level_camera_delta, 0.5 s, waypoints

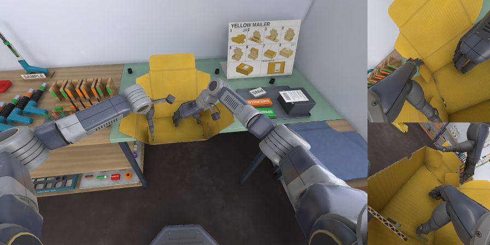R 18 623 494, -3 99 11, -99 -2 -13, 92, tips 15 -8 124, 19 99 125, 4 98 125, -12 99 122, -28 99 105. L -138 558 464, 2 100 -7, 15 -7 -99, 96, tips 15 36 106, 21 -130 107, 4 -133 106, -13 -131 104, -31 -125 83. Base. Camera 1399, 0 78 62, 100 0 0

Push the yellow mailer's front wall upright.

R503515498499499500485t500505501i502499501m500500500r500500500l500500500 L505510469503503501500t500500500m500505503r500499500l500500500 B500500500
